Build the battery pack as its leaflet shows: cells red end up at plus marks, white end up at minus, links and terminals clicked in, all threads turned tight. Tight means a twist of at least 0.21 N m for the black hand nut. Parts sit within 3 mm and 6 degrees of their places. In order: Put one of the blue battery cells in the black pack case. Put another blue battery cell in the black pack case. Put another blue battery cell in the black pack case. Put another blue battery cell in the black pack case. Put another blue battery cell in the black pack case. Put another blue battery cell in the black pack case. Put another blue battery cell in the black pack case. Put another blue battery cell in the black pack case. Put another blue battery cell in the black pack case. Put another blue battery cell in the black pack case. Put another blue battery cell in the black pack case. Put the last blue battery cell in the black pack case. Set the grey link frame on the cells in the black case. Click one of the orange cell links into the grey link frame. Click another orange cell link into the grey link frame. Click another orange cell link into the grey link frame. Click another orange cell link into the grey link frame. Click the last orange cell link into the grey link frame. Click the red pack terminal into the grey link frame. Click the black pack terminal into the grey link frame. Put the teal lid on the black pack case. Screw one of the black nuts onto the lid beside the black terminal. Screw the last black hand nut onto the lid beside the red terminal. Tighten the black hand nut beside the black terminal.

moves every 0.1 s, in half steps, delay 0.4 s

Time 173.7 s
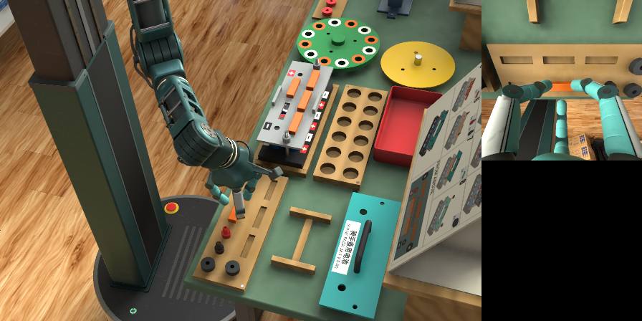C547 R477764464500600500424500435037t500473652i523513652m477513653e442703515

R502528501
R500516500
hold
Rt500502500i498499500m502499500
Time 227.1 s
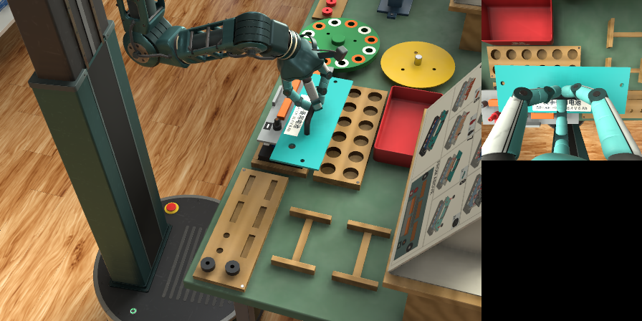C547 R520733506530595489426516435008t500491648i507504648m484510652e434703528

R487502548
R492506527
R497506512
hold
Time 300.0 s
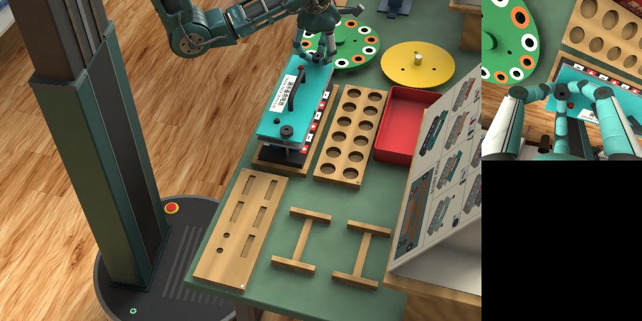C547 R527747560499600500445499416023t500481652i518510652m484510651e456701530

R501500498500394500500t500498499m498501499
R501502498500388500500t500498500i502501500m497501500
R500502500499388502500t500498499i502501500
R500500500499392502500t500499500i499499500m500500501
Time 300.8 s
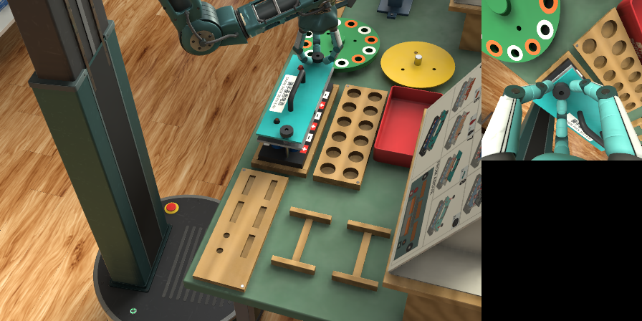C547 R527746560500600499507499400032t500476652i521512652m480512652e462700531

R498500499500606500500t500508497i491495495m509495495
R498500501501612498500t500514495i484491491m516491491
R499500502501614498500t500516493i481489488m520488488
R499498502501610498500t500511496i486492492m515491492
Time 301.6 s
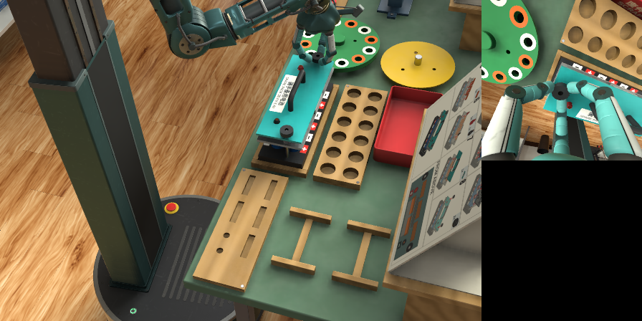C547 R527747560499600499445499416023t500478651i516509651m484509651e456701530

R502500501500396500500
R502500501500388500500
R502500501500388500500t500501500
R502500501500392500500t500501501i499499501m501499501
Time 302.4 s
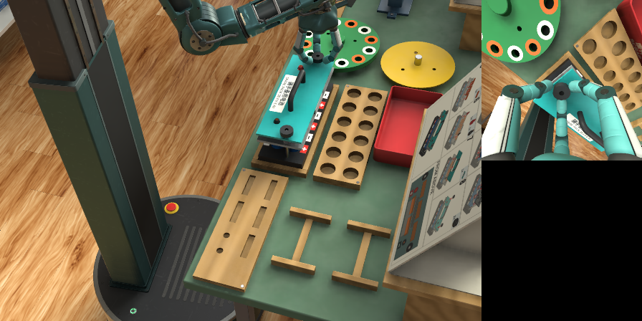C547 R527746560501600499507499400030t500475652i519511652m481511652e462700531

R498500499500606500500t500506497i489494495m510494495
R498500499500612500500t500512494i481489491m518490490
R500500500500612500500t500516491i478487487m523487486
R500498500501608498500t500512495i484491492m516491491
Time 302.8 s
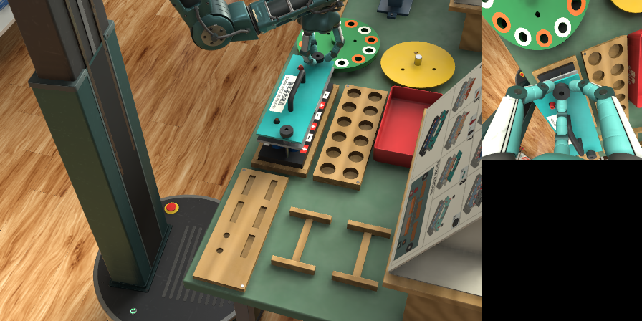C547 R527746560500600500524500403027t500478653i520511653m482510653e468698532

R502498501501588496500t500504499i495497498m505497498
R502498501501558498500t500499500i502501500m499501500
R502498501498490499500t500498500i502501500m498501500
R502500501498424499500t500498500i503501500m498501500
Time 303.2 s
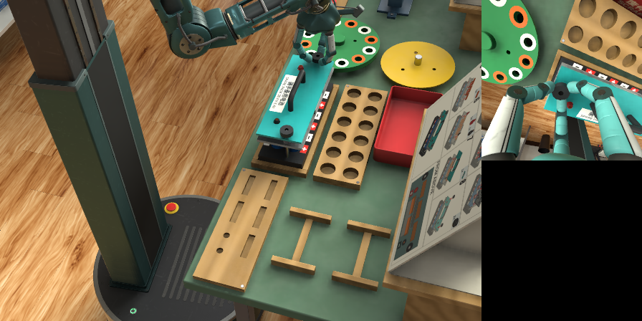C547 R527747560499600500445499417022t500479652i516509652m484509652e456701530

R500500500500394500500t500498500i502501500m498501500
R500500500502388501500t500496500i503502500m497502500
R500500500502388501500t500497500
R500500500501392502500t500503500i497499500m503498500
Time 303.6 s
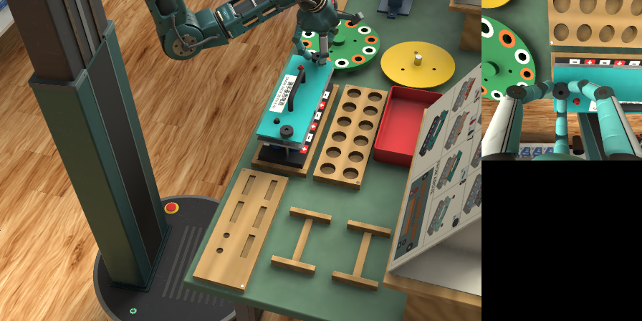C547 R527746560500600499431499427027t500477652i519511652m482510653e452702530

R500500500499410502500
R500500500499434502500t500505500
R500500500499464502500t500505500i496498500
Rt500503499i495497498m506497498
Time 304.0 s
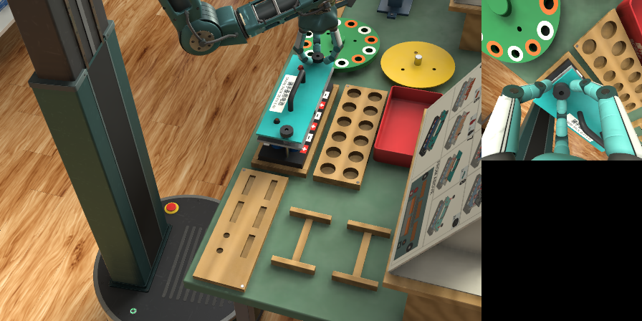C547 R527746560501600500507500400034t500473652i521512652m479512653e462700531

Rt500509495i487493493m514492492
Rt500513493i482490489m519489488
Rt500509496i486492493m515492492
Rt500509496i485492492m515492492
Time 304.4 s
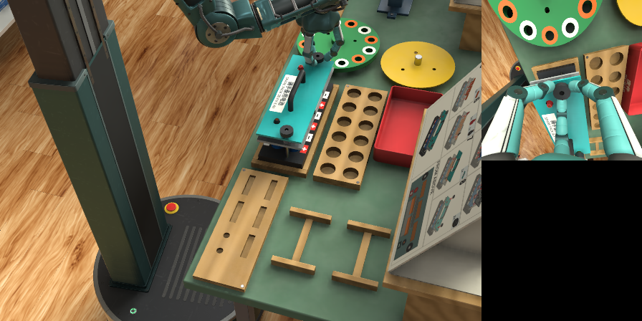C547 R527746560500600500546500411026t500478653i519511653m482510653e470697532

R502498501500526500500t500510496
R502498501500570500500
R502498501501600498500t500511495i484491491m516491491
R502498501501610498500t500512494i482490490m518490490
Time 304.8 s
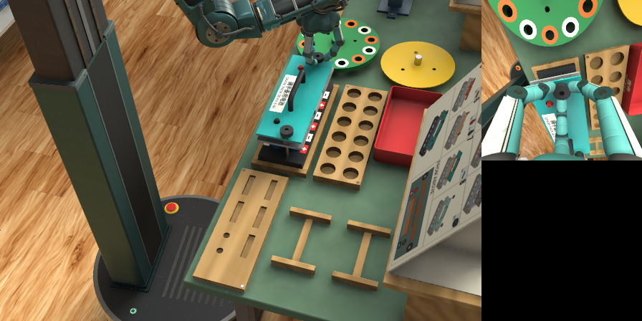C547 R527747560500600500546500411023t500480651i518510652m484509652e471697532

R502498499501610498500t500514493i480489488m520489488
R502498499501610498500t500515493i479488488m521488487
R502498499499598498500t500508497i489494495m511494495
R502498499499578498500t500499500i500500501m500500501
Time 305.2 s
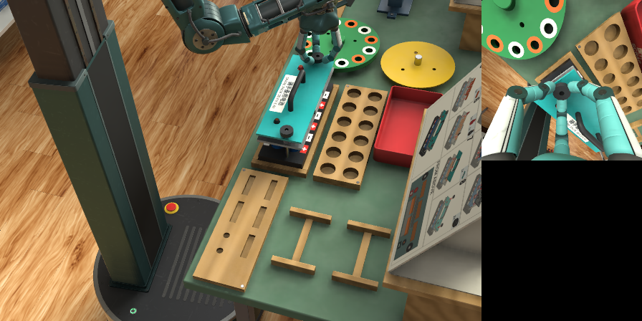C547 R527747560499600500493499400023t500480652i517510652m484509652e464699531

R502498499501526498500i501501500m499500500
R501498498500454500500t500498500i501501500m499501500
R501500498499404502500t500498500i502501499m499500499
R501502498500388500500t500497500i502501500m499501499
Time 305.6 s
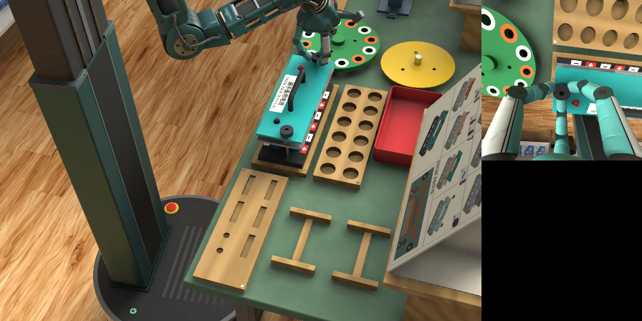C547 R527747560499600500426499432023t500480651i518510652m483510652e453702530

R500502500502386501500i502501500m498501499
R499500502501386502500
R498500501501398502500t500503501i496498500m501500500
R498500501501418502500m499500500
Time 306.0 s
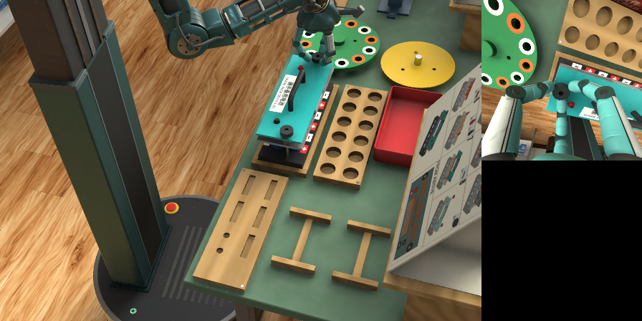C547 R527746560500600499456499410029t500477652i519511652m481511653e455702530

R498500501501472502500t500504500
R500500500499546502500i497498499m503498499
R498500499499594502500t500508496i490494495m511493495
R496500499500610500500t500512494i484491491m517490492
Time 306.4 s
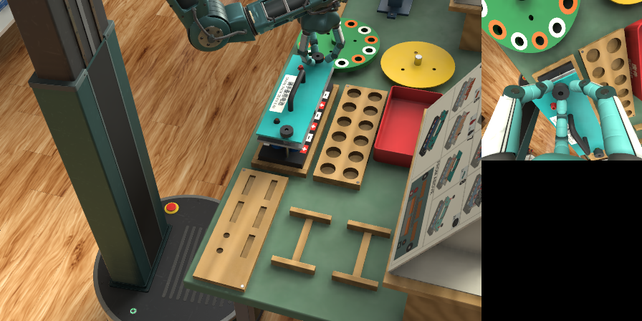C547 R527746560501600500530499405030t500476652i519511652m480512652e467698531

R496500499501612498500t500514493i483490490m517490491
R498498501501612498500t500515493i482490489m518490490
R499498502501600498500t500508497i491495496m509495496
R499498502501578498500t500500501i501500500m499500500
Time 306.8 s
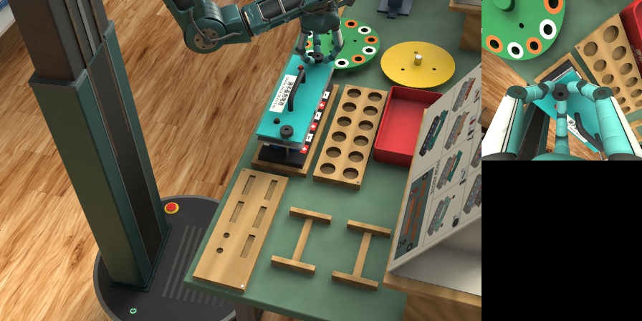C547 R527747560499600499494499400024t500479652i516509652m482511652e464699531

R499496502501526498500t500499500i501501500m499501500
R499498502501454498500t500498500i502501500m498501500
R502500501500406500500t500498499i501501500m498501500
R502500501500390500500t500498500i501501500
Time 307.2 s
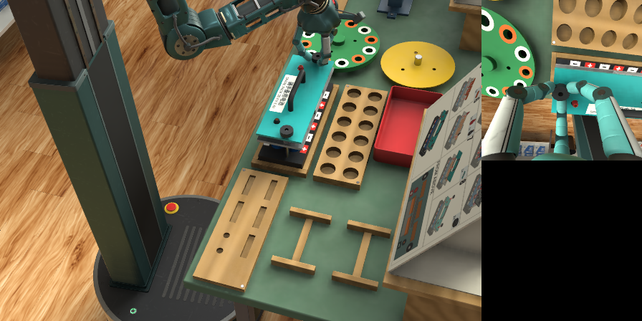C547 R527747560499600500426499432023t500479652i516509652m482510651e453702530

R502500501500388500500t500498500
R500500500500388500500t500499500i503502500
R500500500501400502500t500504500i497498500m503498500
R500500500501422502500
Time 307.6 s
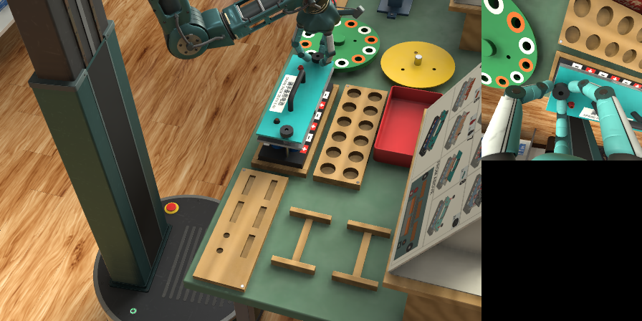C547 R527746560500600499457499410029t500476652i519511652m480511652e455702530

R502500501499476502500
R500500500500548500500t500499500i499500500m501500500
R499500498500596500500t500506498i493496497m507496497
R499500498500610500500t500511495i487493493m513492493
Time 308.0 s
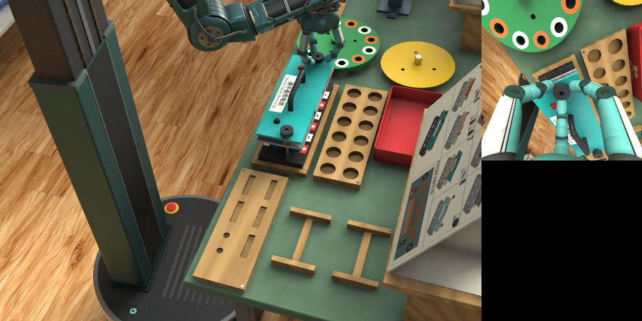C547 R527746560500600500532500405029t500477652i519511652m480511652e467698531

R498500499500612500500t500515493i481489489m518490490
R499498502501612498500t500516493i481489489m518490490
R499498502501600498500t500508497i490494495m509495496
R501498502501578498500t500499500i501500500m499500500
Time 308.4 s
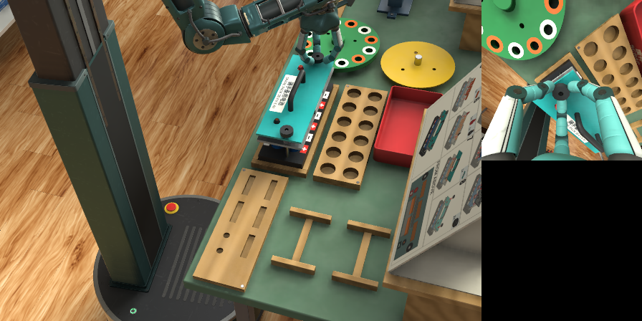C547 R527747560500600500494500400025t500478652i517510652m482510652e464699531

R501498502499526498500i502501500m499501500
R502498501499454498500t500498500i502501500m498501500
R502500501500408500500t500498500i502501500m498501500
R502500501500392500500t500497500i502501500m497502500
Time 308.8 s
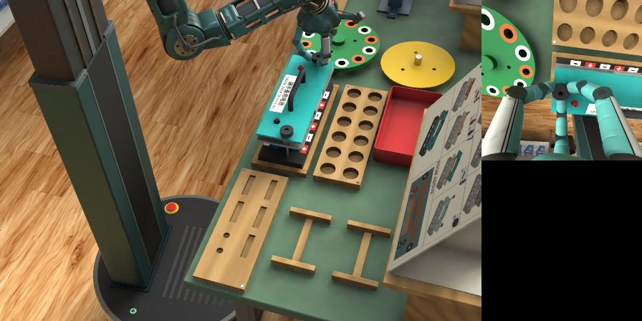C547 R527747560499600500427499432023t500479652i516509652m483510651e453702530

R502500499500388500500m498501500
R501500498500388500500i503502500m498501500
R500498500501400502500t500504500i496498500m502499501
R500498500501422502500i496498500
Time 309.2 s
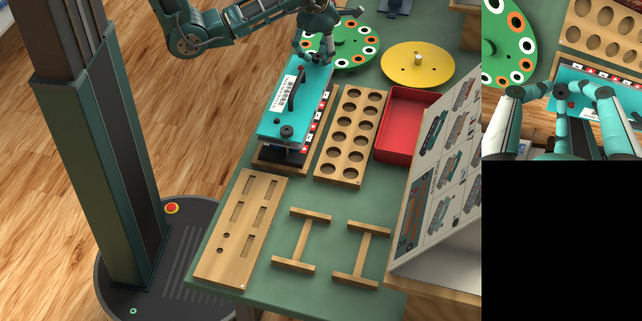C547 R527747560500600499456499410029t500476652i519511652m481511652e455702530

R502500501499450502500t500504500
Rt500504500i497498500m504498500
R500500500500496500500t500503499i495497498m505497498
R498500499500500500500t500509496i487493493m513492493
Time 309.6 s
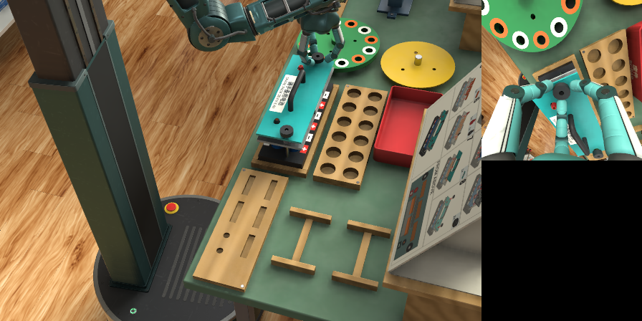C547 R527746560500600500532500405031t500476652i520511652m480512652e467698531

Rt500515492i480488488m520488488
R500500500500526500500t500516492i479488487m521488488
R500500500500570500500
R501498498500600500500
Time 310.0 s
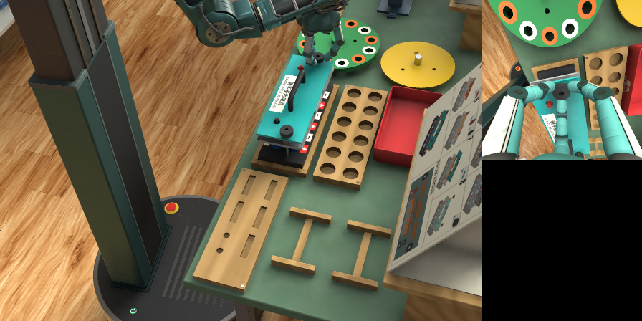C547 R527746560500600500546500411026t500479652i518510653m481511653e471697532

R500498500500610500500
R500500500499610498500m519489489
R500498500499612498500
R500498500501600498500t500508497i490494495m510494495
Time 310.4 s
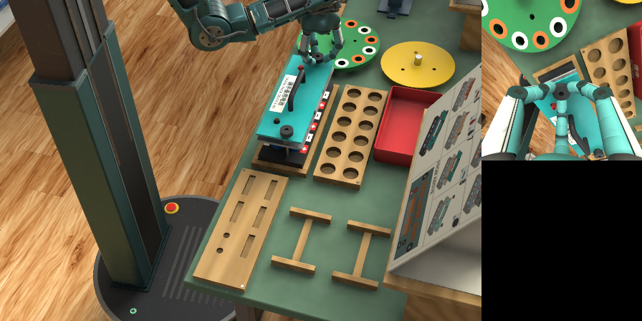C547 R527747560499600500514500401023t500480652i516509652m483510652e467698531

R500498500501578498500t500501500i500500501m501500500
R500498500501524498500t500499500i501500500m499500500
R501500498500452500500t500498500i501501500m499501500
R501500498499406502500t500498499i501501499m499501499
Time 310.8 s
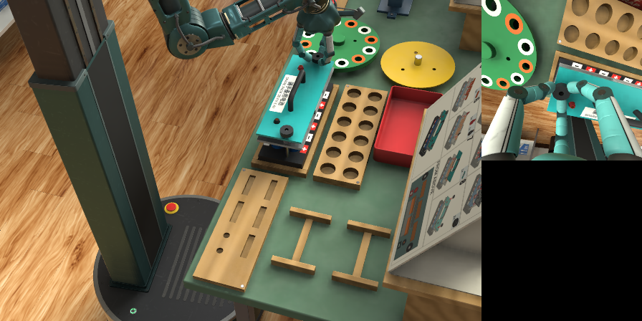C547 R527747560499600499437499422023t500480652i516509652m483510652e455702530

R500500500500390500500t500498499i502501499m498501499
R499500502500388500500m498501500
R500500500500388500500t500499500
R502500501501400502500t500502501i498499501m502499501
